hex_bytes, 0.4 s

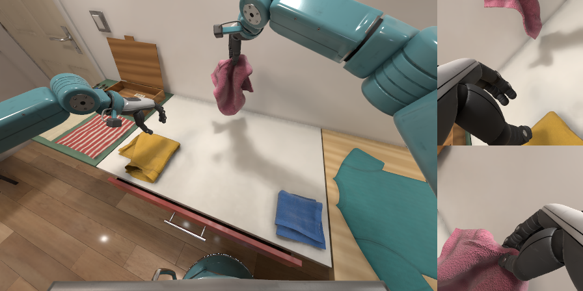R 52 195 538, -2 97 25, -12 -25 96, 0, tips 14 43 122, 21 56 126, 3 56 125. L -223 351 388, 11 99 9, -52 13 -84, 45, tips 15 -17 124, 21 -77 125, 4 -78 125. Base. Head 0 50. Camera 625, 0 77 64, 100 0 0

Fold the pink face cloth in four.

92199F83C77F7CB913FFF8008008008008008008008008006BA92182A6EA7746238848018148007FE80D80080080C800800800800800800
